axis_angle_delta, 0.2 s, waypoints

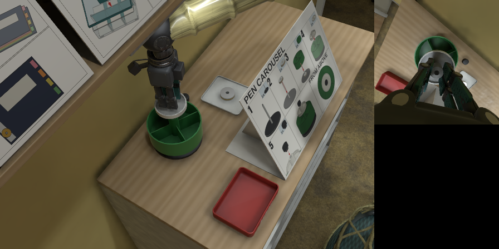R 806 197 196, 0 0 -100, 34 -94 0, 23. Camera 343 685 1001, 38 -44 -81, -83 -55 -9

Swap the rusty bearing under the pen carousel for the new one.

position: 0.1 -1.5 1.9; rotation: -0.75 0.60 -0.29 0.1; gripper: 1.4
